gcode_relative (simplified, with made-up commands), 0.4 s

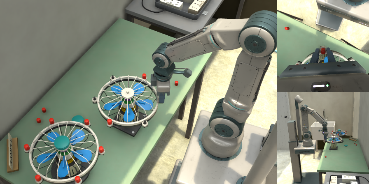R 323 -52 169, 0 0 -100, -37 93 0, 25. Base. Camera 97 746 1199, 24 -59 -77, -93 -37 0

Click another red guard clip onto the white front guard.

G91 G1 X0.0 Y-10.2 Z32.9 A0.1 B0.0 C-2.0 S25.5
